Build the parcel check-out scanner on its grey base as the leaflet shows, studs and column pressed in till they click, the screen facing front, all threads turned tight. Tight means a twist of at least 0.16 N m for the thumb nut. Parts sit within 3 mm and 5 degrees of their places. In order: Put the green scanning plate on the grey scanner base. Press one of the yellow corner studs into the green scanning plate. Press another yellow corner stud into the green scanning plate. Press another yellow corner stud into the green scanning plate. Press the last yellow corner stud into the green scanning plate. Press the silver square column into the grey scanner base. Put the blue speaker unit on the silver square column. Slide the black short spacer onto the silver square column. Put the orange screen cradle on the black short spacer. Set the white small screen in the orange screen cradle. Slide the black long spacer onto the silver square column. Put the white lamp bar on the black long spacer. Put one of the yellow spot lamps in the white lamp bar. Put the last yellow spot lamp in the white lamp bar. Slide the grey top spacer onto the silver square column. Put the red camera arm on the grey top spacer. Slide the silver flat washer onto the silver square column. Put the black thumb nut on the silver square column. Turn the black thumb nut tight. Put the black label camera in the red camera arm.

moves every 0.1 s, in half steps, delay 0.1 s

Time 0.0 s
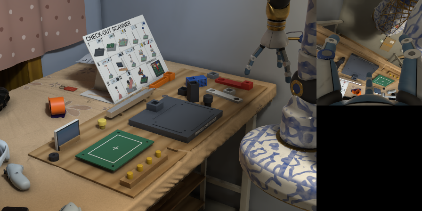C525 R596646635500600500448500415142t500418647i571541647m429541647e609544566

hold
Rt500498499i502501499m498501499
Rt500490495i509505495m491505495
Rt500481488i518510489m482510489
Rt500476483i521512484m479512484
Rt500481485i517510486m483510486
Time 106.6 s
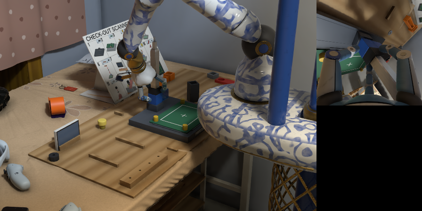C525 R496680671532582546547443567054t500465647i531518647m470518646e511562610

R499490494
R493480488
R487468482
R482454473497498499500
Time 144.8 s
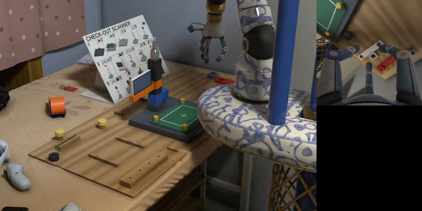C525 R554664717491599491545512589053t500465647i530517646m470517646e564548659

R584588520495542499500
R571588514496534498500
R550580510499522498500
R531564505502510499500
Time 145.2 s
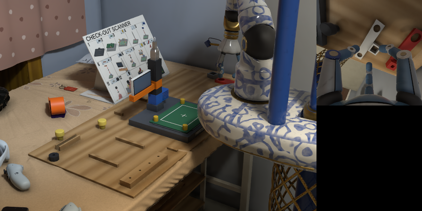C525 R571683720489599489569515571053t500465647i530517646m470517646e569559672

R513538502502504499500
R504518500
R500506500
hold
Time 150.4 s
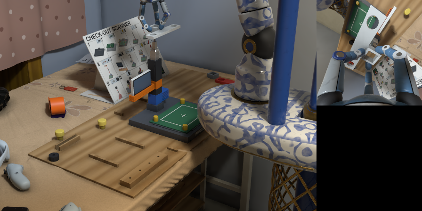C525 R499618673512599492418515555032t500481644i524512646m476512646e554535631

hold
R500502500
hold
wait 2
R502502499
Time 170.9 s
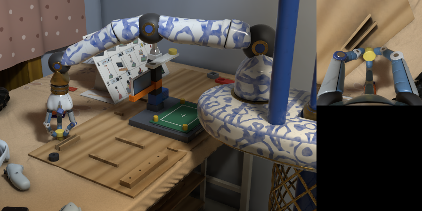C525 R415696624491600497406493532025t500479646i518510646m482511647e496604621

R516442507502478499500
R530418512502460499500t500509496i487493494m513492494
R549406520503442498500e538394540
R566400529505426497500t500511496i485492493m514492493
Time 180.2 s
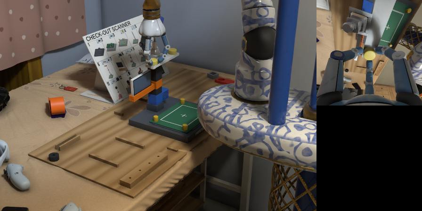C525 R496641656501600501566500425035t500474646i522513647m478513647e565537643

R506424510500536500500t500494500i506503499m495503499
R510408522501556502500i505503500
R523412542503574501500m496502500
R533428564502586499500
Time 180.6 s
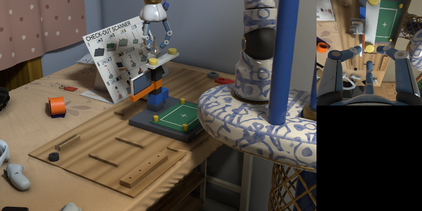C525 R498627658501600502546501411044t500469646i526515646m474515646e569533634

R543458584500594500500
R549488594501596502500
R551514598503596501500
R550528596504598500500
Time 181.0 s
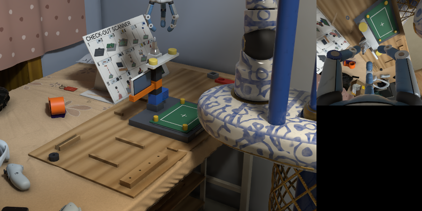C525 R506617674501600502482502402047t500468646i527516647m473516646e571531631

R547536591504598500500
R548540585505598501500
R546542582505596501500
R543542581505598501500e501520546
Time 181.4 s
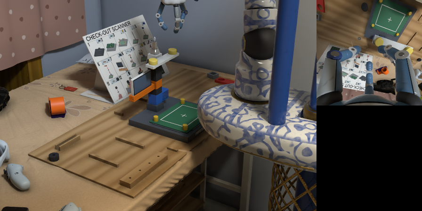C525 R516624693502600502422503437047t500468646i527516647m473516646e571534639

R542544580506596503500
R545544580505596504500
R544544578505596504500
R541546578506596503500
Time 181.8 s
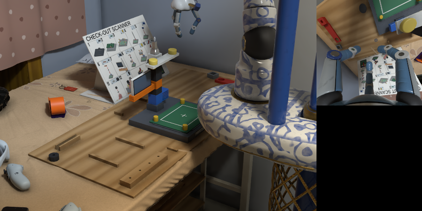C525 R526633710502600503400502504047t500468646i527516647m473516646e571539649

R541548578506598503500
R543550577506598503500
R544552578506598503500
R542554580505596504500
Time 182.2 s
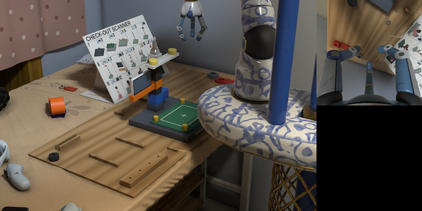C525 R535643726503600504427499568047t500468646i527516647m473516646e569546658

R543556581506596506500
R546560582508598505500
R547564584508596505500
R545570585508594505500
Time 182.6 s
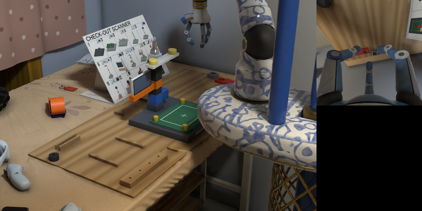C525 R545655743503600504489496599047t500468646i527516647m473516646e566558670

R545578585508592505500
R545584580508586505500
R539592570506570503500
R532596558506554503500
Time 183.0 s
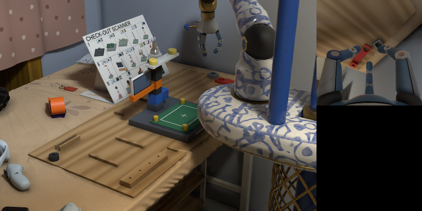C525 R555671760503600505553494585047t500468646i527516647m473516646e565578682

R522586541505532501500
R512566523504514502500
R504542511
R500522504
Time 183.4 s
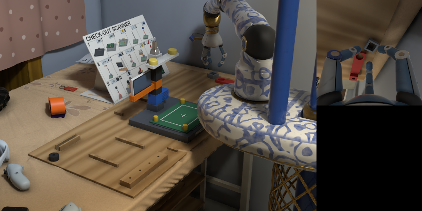C525 R561688769504600506574493567047t500468646i527516647m473516646e567599689

hold
hold
hold
hold
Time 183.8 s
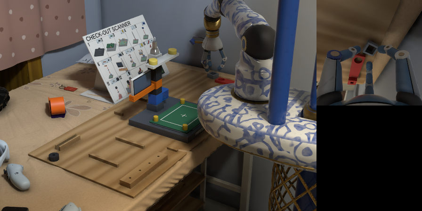C525 R561691769503600507574493567047t500468646i527516647m473516646e567601689

hold
R500504500
R500510500
R500522500
R498530501
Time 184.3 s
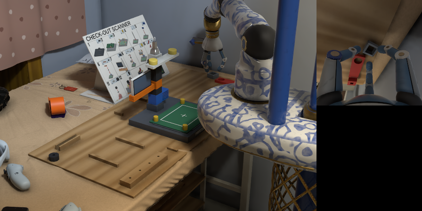C525 R561692769503600507574493567047t500468646i527516647m473516646e567602689

R498534501
R500532500t500502500i498499500m502499500
R502522499t500508500i493496500m506496500
R501512502t500511500i490494500m510494500
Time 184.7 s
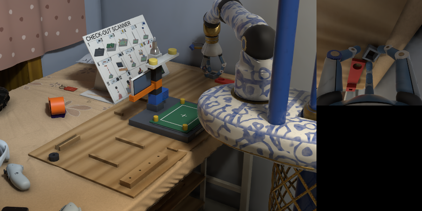C525 R561699769503600507574493567046t500469646i527515647m473516646e567608689

Rt500512500i500501500m499501500
Rt500501500i497499499m503500499
Rt500500498i491496496m508497497
R499502498t500504497i485492494m515493495
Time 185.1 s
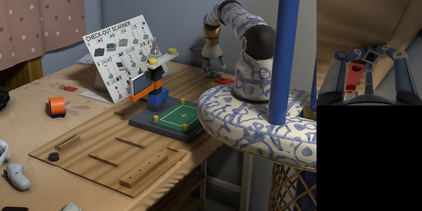C525 R561700770503600507574493567036t500480646i525513647m473514647e567609689

Rt500509495i481490491m519490492
Ri482492492
Rt500503498i487496495m513495495
Rt500502499
R500498500i487497496
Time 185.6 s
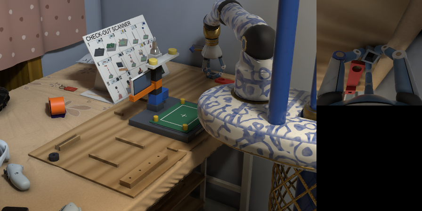C525 R561700770503600507574493567033t500480644i524510646m475512646e567609689

R500494500
R499486498m513496496
R496466493i486497495
R489442486500498500500
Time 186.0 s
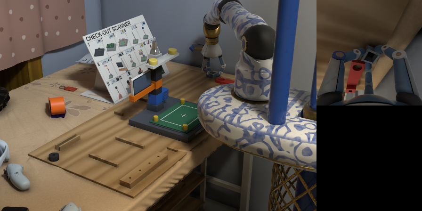C525 R561698769503600507574493567033t500480644i524510646m475512646e567608689

R479418468t500504499m514496495e491394480
R468404449500496500500e486374469
R460400433t500505498i484496494m516495494e481370453
R452402424499496498500t500506497i482495493m517494493
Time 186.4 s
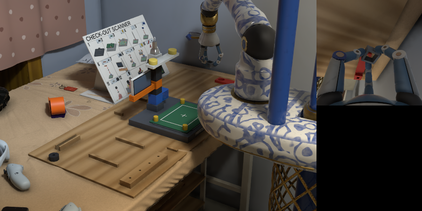C525 R555681762503600508573493568033t500480645i524510646m475512646e565587685

R449408418497494499500t500507497m518493493
R446412416497494499500i482494492
R445414414497494499500
R443416411497494499500
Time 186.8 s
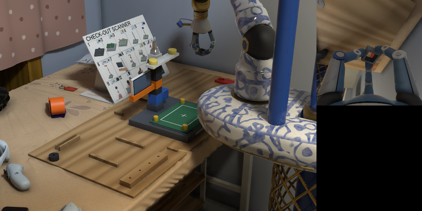C525 R544662745503600509570492571032t500481644i523510646m475512646e560563672

R442418409497494499500m519494493
R442420409497494499500
R442422409497494499500
R442424406497494499500
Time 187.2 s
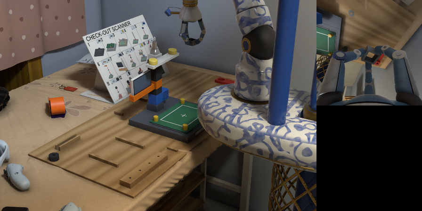C525 R532645726503600509566492575032t500481644i523510646m475512646e556547655

R440424406497494499500
R440426406497494499500
R440430406
R439432404499496498500
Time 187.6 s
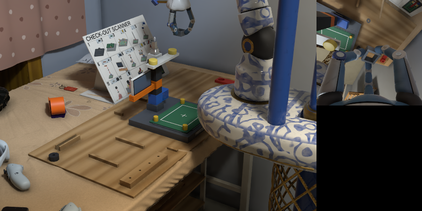C525 R519630706503600509563492578032t500481644i523510646m475512646e557537639

R435434401499494498500
R436440400497494499500
R438458402497496499500
R442478409
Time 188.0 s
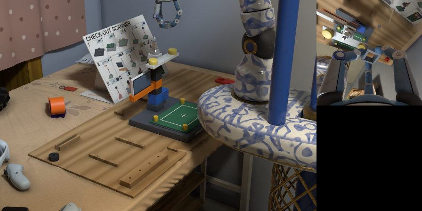C525 R506617686503600509560491580032t500481644i523510646m475512646e559532627

R454504430
R471520455t500504498i483496493m518496493
R484522477498498501500t500502499i486498495m515498495
R493514492
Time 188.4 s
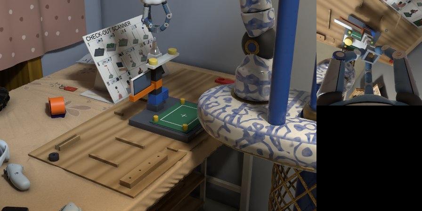C525 R497618673504600508559491580032t500481644i523510646m475512646e558532622

hold
Rm514497495
hold
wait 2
R500504500
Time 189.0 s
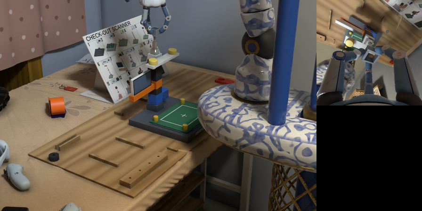C525 R497620673503600508559492581033t500481644i524511646m475513646e557532622

R500510500
R499524498t500502499
R497540499
R500552500e488506519
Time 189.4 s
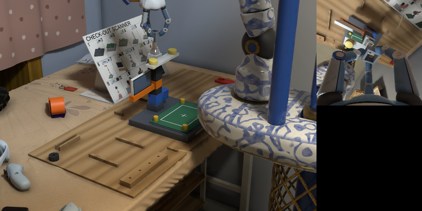C525 R497623672503600508559492581033t500480644i524511646m475513646e557532623

R500556500
R501552502t500503499i484497494m516496494
R500544500500500500500t500505498i482496493m518495493
R500532500t500506497i480496492m519494492
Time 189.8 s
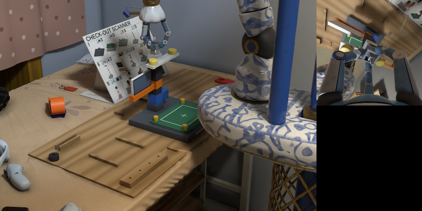C525 R497634673503600508559492581033t500481644i524511646m475513646e554534626

R500522500t500501500i485498495m515496495
R502514499
R500508500
R500504500
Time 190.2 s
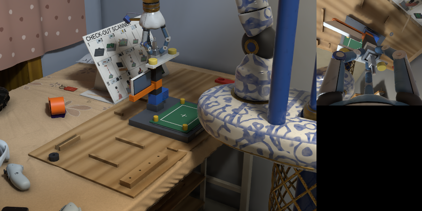C525 R497639673503600508559492580033t500480645i524511646m475512646e552535628

Rt500503499
Rt500504498i483497494m517496494
Rt500505498i481496493m519495493
Rt500506497i480495492m520494492
Rt500505498
Rt500504499i486495495m515495495
Rt500501500i495499499m505499499
Rt500499500i500501500m499500500
Rt500499500i501501500m499501500
Rt500498500i501501500m499501500
Rt500497500i502501500m499501500
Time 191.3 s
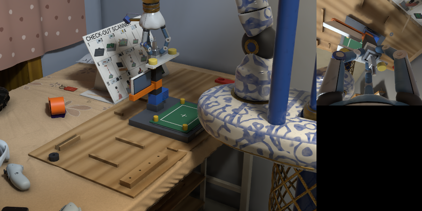C525 R497639672503600508559492580036t500480645i525511646m473513646e552535628

Rt500493500i503503500m497503500
Rt500492501i503504500m497504500
Rt500493501i501503500m498503500
Rt500495501m501501500
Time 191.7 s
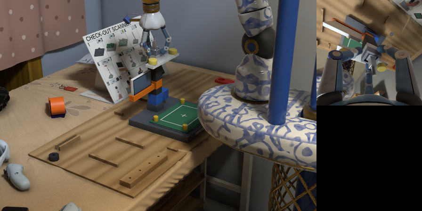C525 R497639673503600508559492580046t500472645i528515646m471516646e552535628

Rt500497501m502499500
Rm502499500
hold
hold
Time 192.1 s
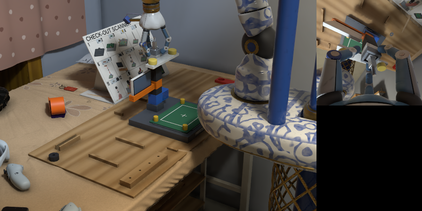C525 R497639673503600508559492580048t500468646i528515646m472516646e552535628

hold
hold
hold
hold
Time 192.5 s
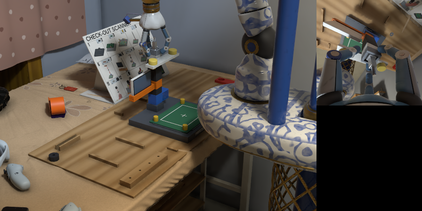C525 R497639673503600508559492580048t500468646i528515646m472516646e552535628

R500496500
R500488500
R500474500
R500462500
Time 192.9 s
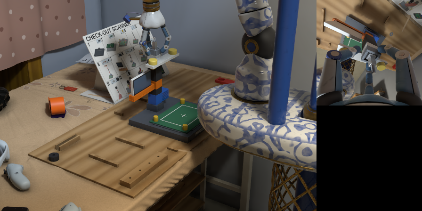C525 R497638673503600508559492580048t500468646i528515646m472516646e552535628

R500450500
R503442501
R515440505500506500500
R533444508498512501500t500497500i502502500m497502500
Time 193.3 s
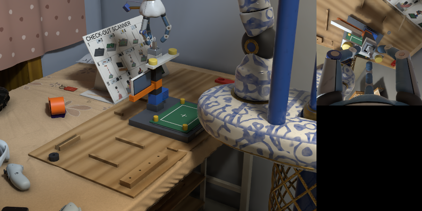C525 R497627673503600508559492580048t500468646i528515646m472516646e556533625

R562458519499520503500
R589478529499526503500i502502500
R607502536500534504500
R613522542500538504500
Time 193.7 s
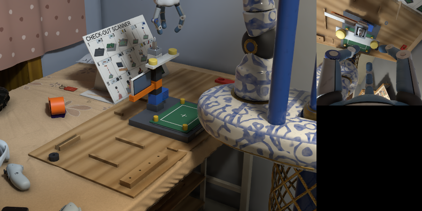C525 R512620677502600507571494570053t500465646i530517647m470517646e564530620

R617536549499542503500
R614542551498546504500
R610548556499548505500
R605552556500548504500
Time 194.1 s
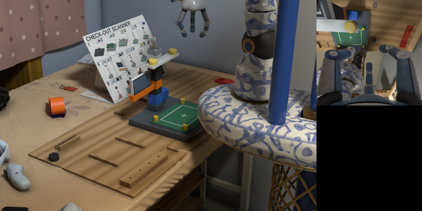C525 R536628687500600506590498544054t500465646i530518647m469518646e570528619

R603554560500548504500
R598558563500550504500
R595560567500550504500
R593564571498550504500
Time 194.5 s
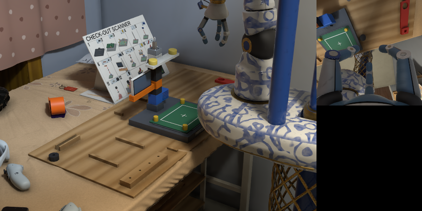C525 R557639699498600505600502510054t500465646i530518647m469518646e570530628

R590568574498548504500
R584570576500548504500
R579572579500546504500e513554597
R573576580499544503500e520564597
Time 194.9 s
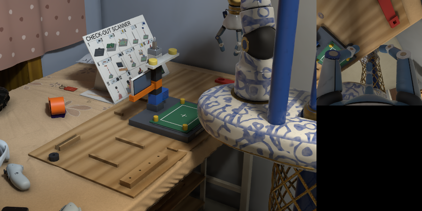C525 R575654714496600504596505474054t500465646i530518647m469518646e569538646

R567582581499540503500e522572596
R558586579500538504500e521580590
R548592574500532504500e520588586
R538592564501524502500e519586572
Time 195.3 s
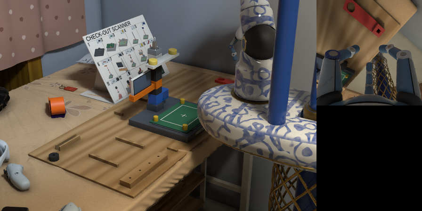C525 R590671730494600503585507447054t500465646i530518647m469518646e574553667

R523582547503514501500
R510568529503508501500
R502544515
R499522505
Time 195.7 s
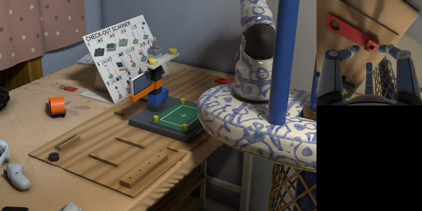C525 R595687738493600503579507439054t500465646i530518647m469518646e578569679

R498508501
hold
hold
hold
hold
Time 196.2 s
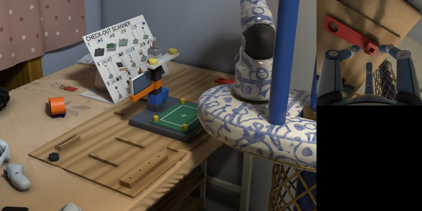C525 R595689739493600504579508439054t500465646i530518647m469518646e579571680

R500504500
R500510500
R498520501500498500500
R498530501500496500500
R498534501
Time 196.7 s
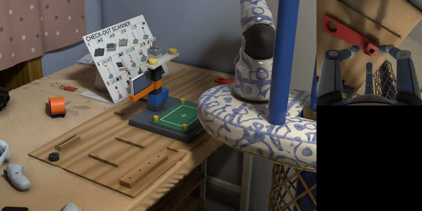C525 R594691739493600504579508440054t500465646i530518647m469518646e579572681

R500532500t500502500i498499500m502499500
R500522500t500508500i493496500m507496500
R500514500t500511500i490494500m510494500
Rt500511500i490494500m510494500
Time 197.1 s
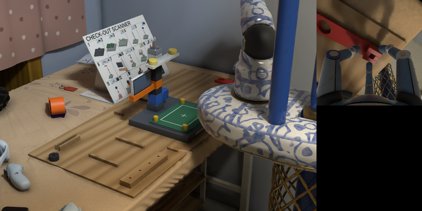C525 R594697739493600504580508441049t500468646i528516647m471517647e579577683

Rt500512500i501500500m500501500
Rt500501499i495498498m505498498
Rt500504497i486493494m513493494
Rt500510493i477487489m523488489
